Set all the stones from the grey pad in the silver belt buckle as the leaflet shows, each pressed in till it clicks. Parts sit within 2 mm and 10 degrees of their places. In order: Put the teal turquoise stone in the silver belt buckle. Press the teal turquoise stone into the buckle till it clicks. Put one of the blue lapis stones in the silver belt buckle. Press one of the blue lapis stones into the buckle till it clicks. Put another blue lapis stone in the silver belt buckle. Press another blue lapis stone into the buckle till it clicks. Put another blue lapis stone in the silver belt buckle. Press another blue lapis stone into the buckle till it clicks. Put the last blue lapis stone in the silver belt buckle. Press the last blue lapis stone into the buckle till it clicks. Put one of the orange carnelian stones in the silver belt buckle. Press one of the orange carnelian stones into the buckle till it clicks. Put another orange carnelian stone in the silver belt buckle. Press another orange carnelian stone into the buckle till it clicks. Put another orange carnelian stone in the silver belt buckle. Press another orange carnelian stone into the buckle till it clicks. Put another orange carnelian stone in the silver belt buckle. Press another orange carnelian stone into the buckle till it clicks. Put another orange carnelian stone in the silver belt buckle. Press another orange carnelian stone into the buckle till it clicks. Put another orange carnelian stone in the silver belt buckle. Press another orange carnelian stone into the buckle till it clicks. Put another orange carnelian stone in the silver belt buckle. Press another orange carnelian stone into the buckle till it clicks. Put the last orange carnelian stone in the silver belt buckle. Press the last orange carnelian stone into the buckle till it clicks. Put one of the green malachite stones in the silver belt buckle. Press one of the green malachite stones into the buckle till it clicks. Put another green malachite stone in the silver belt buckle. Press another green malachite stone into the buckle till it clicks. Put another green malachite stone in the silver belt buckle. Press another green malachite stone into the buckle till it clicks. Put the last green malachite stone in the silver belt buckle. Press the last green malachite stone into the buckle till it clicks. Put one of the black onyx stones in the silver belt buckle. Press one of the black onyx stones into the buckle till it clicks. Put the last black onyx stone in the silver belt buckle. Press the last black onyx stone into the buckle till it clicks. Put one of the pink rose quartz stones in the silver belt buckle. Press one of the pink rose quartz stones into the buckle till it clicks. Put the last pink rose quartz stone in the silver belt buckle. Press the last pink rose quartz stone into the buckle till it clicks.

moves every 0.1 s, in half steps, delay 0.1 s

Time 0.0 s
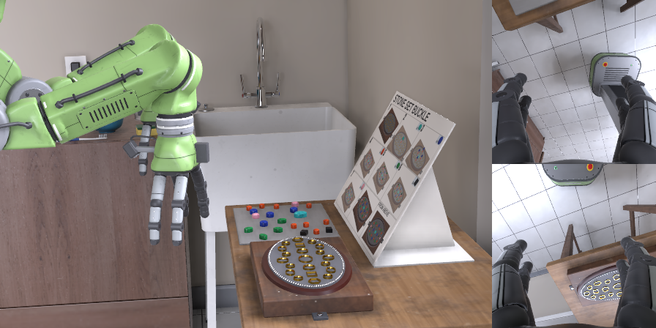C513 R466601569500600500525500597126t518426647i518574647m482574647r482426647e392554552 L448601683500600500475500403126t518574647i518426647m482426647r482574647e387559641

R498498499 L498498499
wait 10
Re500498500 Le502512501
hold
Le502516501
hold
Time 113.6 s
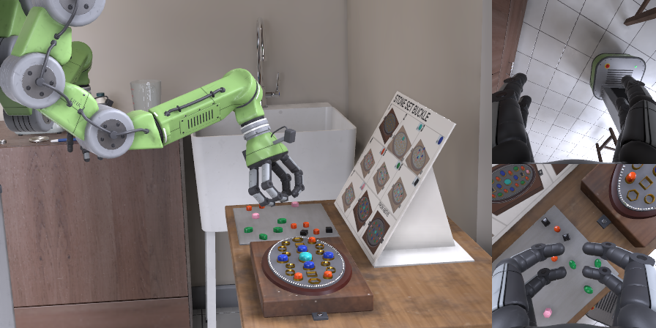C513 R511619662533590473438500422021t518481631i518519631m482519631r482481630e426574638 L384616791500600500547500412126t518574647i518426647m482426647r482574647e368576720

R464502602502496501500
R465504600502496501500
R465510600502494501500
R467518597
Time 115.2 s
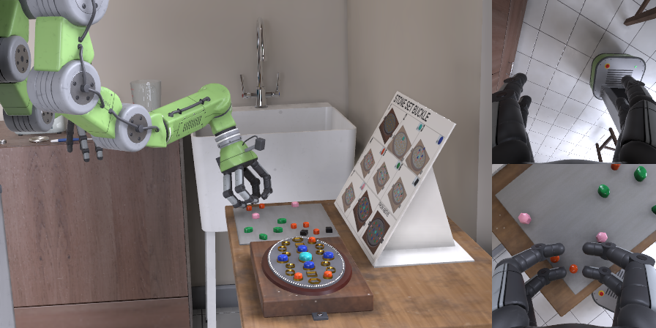C513 R499633701535591476443499417021t518481631i518519631m482519631r482481630e431576653 L384616792500600500547500412126t518574647i518426647m482426647r482574647e368576720

hold
R498504499
hold
hold
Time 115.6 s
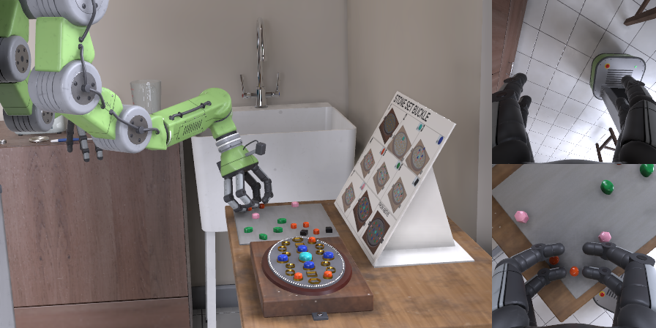C513 R499635700535591476443500418021t518481631i518519631m482519630r482482630e431576653 L384616791500600500547500412126t518574647i518426647m482426647r482574647e368576720

Rt500504500i500497500m500498501r500502501
Rt500506500i500495500m500495501r500504501
Ri500495500r500504501
Rt500504500i500495500m500495500r500505500
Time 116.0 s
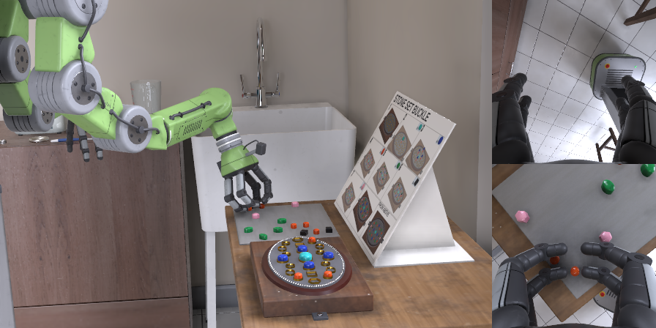C513 R499635701535591476444500417012t518487631i518515631m482515631r482484630e431576653 L384616792500600500547500412126t518574647i518426647m482426647r482574647e368576720

Rt500499499i500497498m500498499r500502499
Rt500504496i500490494m500491495r500509495
Rt500509494i500485490m500485491r500515491
Rt500510494i500485491m500484491r500516491
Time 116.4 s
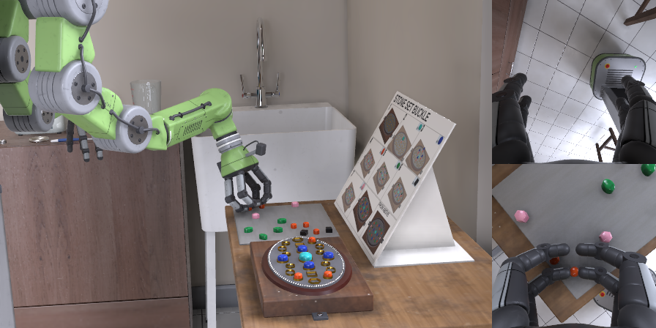C513 R499635701534591476444500417000t518491627i518505626m482512629r482488629e431576653 L384616792500600500547500412126t518574647i518426647m482426647r482574647e368576720

Rt500505497i500492496m500486492r500514492
Rt500501500i500498500m500491496r500509496
R498498496t500497502i500504502m500497499r500503499
R498490496t500496503i500507504m500499502r500501502
R499480494t500497503i500506504
R502460488501502498500t500499502r500502502
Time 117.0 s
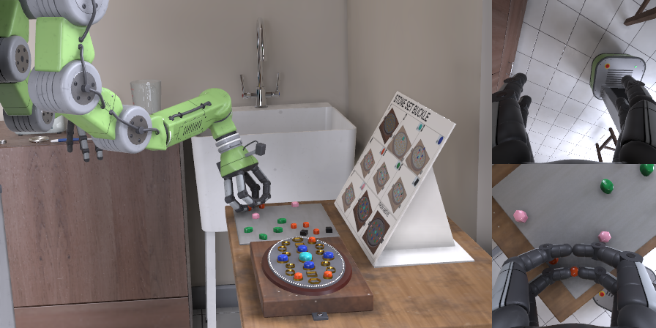C513 R498634700534591476443499418003t518489629i518509629m482513631r482487631e431576653 L384616792500600500547500412126t518574647i518426647m482426647r482574647e368576720

R505446475501504498500
R509442448500508500500m500497499r500503499
R514446419499512502500
R518460401499514502500r500504498
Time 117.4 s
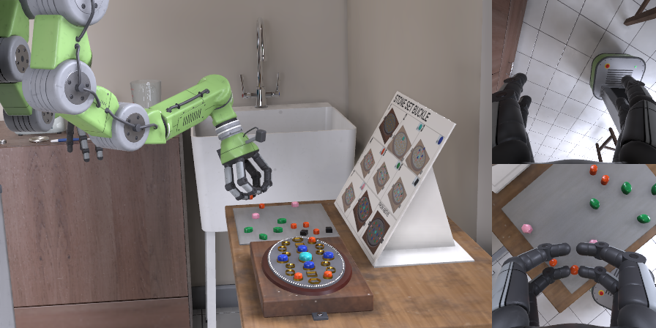C513 R500624693534591475440500420006t518489631i518511630m482513632r482487632e429574648 L384616792500600500547500412126t518574647i518426647m482426647r482574647e368576720

R520476396498512499500m500497499
R521488391498512499500r500504498
R523494390497514500500m500496499
R524498391497514500500r500504497
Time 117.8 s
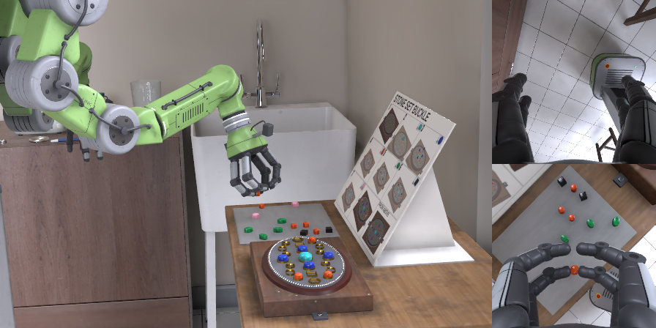C513 R504619672532591473434501425006t518489631i518511630m482513632r482488632e425574639 L384616791500600500547500412126t518574647i518426647m482426647r482574647e368576720

R527500391498512499500m500496498e487498474
R529500392498512499500e489498478
R527500393498512499500m500495497r500504497e494500485
R523500392498514499500e497502487
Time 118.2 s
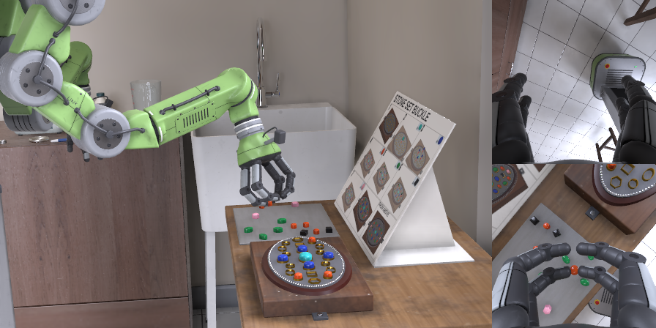C513 R510619650529591470427500431006t518489631i518511630m482512632r482488631e423574634 L384616792500600500547500412126t518574647i518426647m482426647r482574647e368576720

R521500391498512499500r500505497e499502489
R517500390497512500500m500495497e500502490
R511502391497512500500e500502490
R502502399498514499500
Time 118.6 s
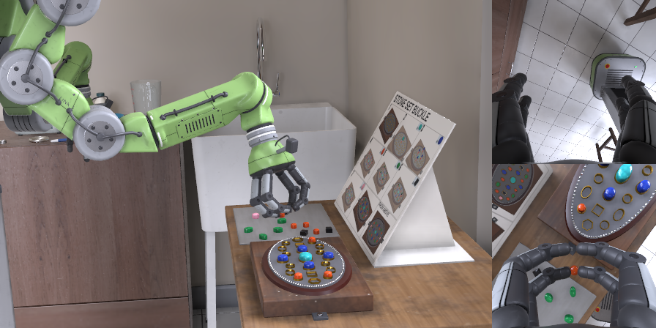C513 R514619628526591467422500438006t518489631i518511630m482512631r482488631e423574632 L384616791500600500547500412126t518574647i518426647m482426647r482574647e368576720

R497506415498512499500m500495497
R494512438498510499500r500506497
R496514461498508499500
R498510480
